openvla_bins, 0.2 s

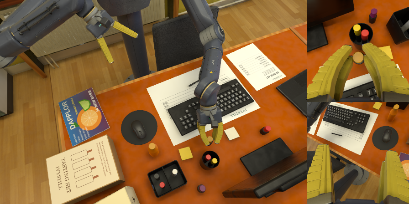R -119 -212 761, 60 57 57, -69 72 1, 110. L 252 173 832, 17 93 34, -98 18 0, 21. Camera 1754, -7 -45 -89

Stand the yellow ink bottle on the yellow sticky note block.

128 128 128 128 128 128 255 93 137 129 129 131 136 32
